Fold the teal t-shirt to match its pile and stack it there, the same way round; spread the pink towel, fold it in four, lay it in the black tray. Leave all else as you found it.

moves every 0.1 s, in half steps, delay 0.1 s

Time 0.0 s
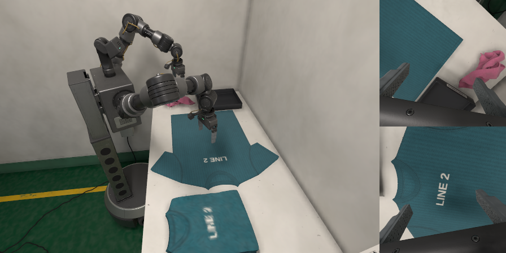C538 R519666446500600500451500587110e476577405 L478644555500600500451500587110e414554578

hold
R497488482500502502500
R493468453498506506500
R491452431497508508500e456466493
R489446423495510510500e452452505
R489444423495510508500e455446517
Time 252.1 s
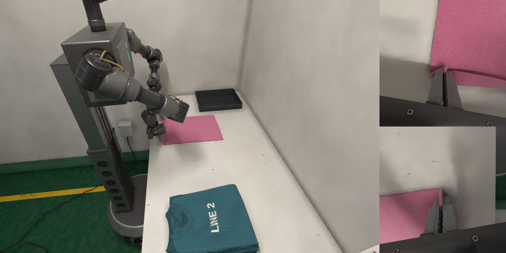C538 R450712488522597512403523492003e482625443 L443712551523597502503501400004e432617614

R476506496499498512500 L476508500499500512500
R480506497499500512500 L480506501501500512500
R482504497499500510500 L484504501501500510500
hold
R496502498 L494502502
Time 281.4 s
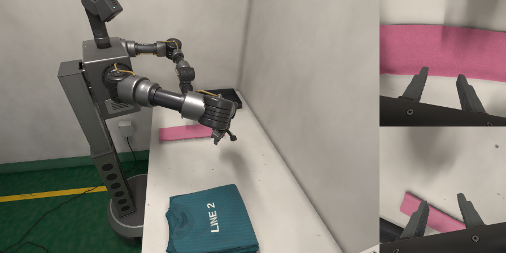C538 R536685457498594534435525428049e519587383 L492683514499600499600501502049e472587565

R493494485500508506500 L517492511500484500500
R497496492500504504500 L512496507500490500500
R498498496500502502500 L504498502500494500500
hold
hold
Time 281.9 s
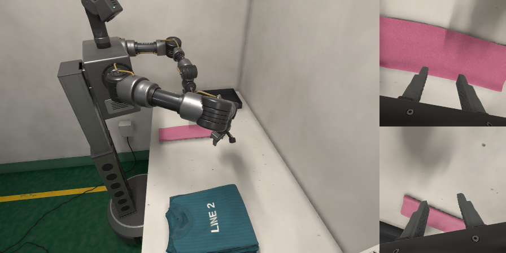C538 R535684454496594534430522432049e518587381 L496682515500600500599500513049e472587565

hold
L500516500500502500504
L502532500500502500508
L502548500
L502554500500500500507
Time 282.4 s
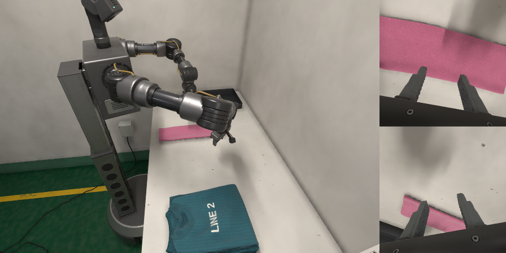C538 R535684454496594534430522432049e518587381 L496687515500600500599500512057e472591564

L502558502
L502558502500500500503
L502556500
L500556500
L500556500500502498500e497530484
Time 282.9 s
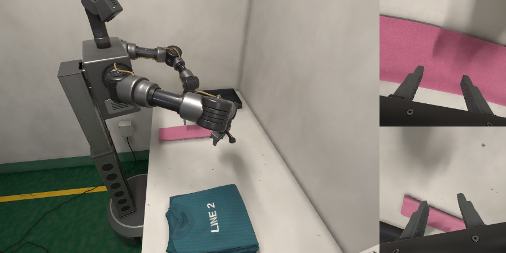C538 R535684454496594534430522432049e518587381 L496701515499600500599501512065e471601561

L500556500e495530486
L500550500
L500542500
L500524500
hold
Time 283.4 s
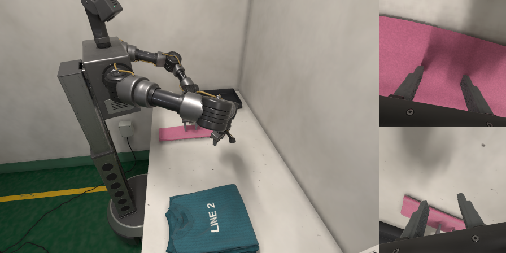C538 R535684454496594534430522432049e518586381 L497712516500600500599500512065e470608559

L500500500
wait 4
L502498500
hold
hold
hold
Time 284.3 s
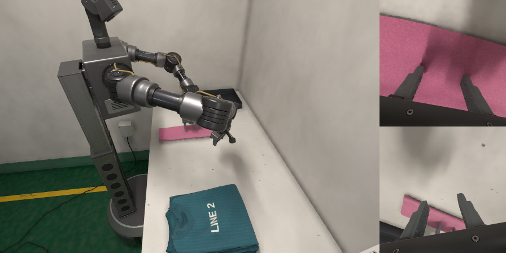C538 R535684454496594534430522432049e518586381 L497713515500600500599500512065e470608558

L500508500
L500516500
L498518500
L500514500
L500510500
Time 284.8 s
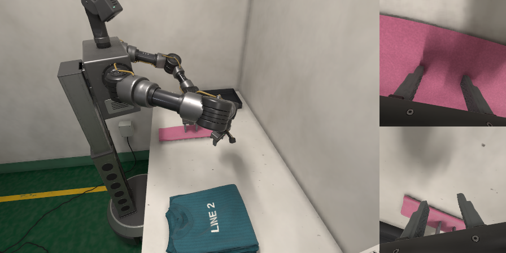C538 R535684454496594534430522432049e518586381 L497715515500600500599500512065e470610557

hold
hold
hold
L498506500500500500493
hold
hold
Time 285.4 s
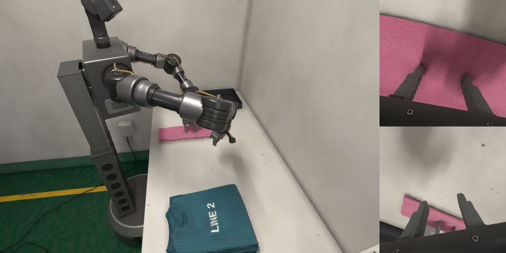C538 R535684454496594534430522432049e518587381 L497715515500600500599500512060e470610557

hold
L500506502500500500495
hold
hold
hold
L500506502500498500495
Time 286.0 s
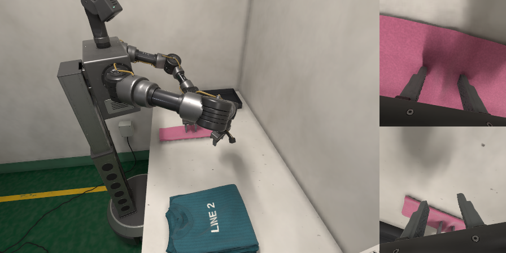C538 R535684454496594534430522432049e518587381 L497715515500600500599500511054e470610557

hold
hold
hold
L498506502500500500494
hold
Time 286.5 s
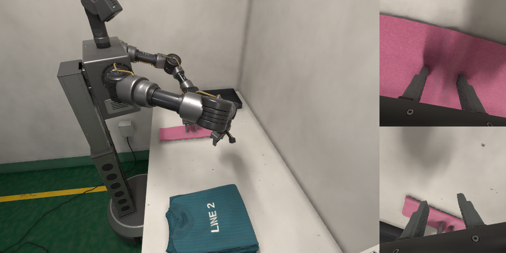C538 R535684454496594534430522432049e518586381 L497715515500600500599500512044e470610557

hold
hold
L498506502500500502495
hold
hold
hold
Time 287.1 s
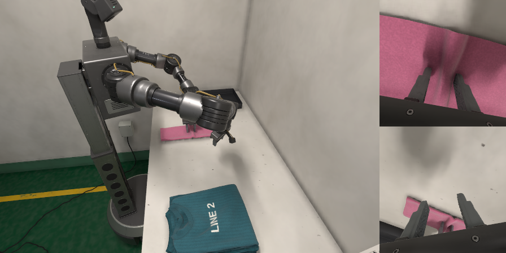C538 R535684454496594534430522432049e518586381 L497715515500600499599500512039e470610557

L498506502502500500494
hold
L500506502500500500500
hold
L498506502500500500494
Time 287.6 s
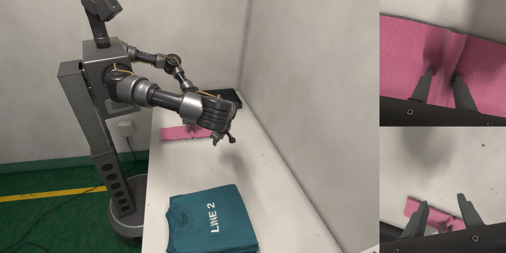C538 R535684454496594534430522432049e518586381 L497715515500600500599500512034e470610557

hold
hold
hold
L498506502500500500495
hold
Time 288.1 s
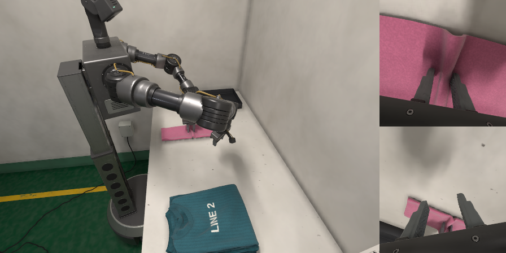C538 R535684454496594534430522432049e518586381 L497715515500600500599500512025e470610557

hold
hold
L500508502500500500493
hold
hold
L498506502
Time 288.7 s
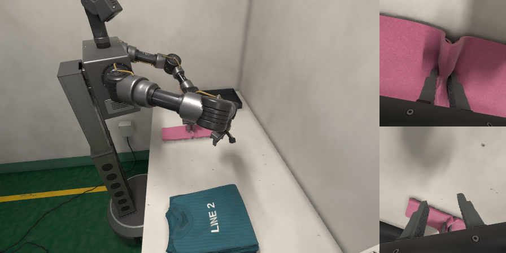C538 R535684454496594534430522432049e518586381 L497715515501600500599499512020e470610557

hold
hold
L500500500
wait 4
L500506502500500500494
L500508502500500500491
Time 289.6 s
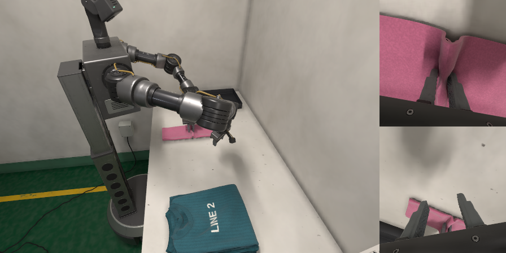C538 R535684454496594534430522432049e518586381 L497715515500600500599500512019e470610557

L500506502500500500491
hold
hold
hold
L500506502500500500491
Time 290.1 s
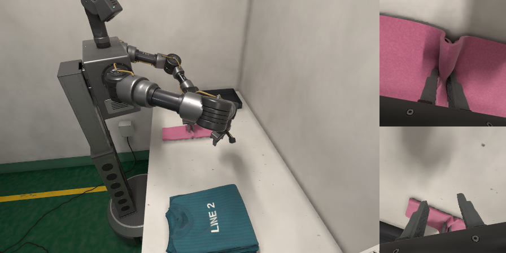C538 R535684454496594534430522432049e518586381 L497715515500600500599500512013e470610557

L498506502500500500494
L498506502500500500494
L498506502500500500495
L500506502500498502495
hold
hold
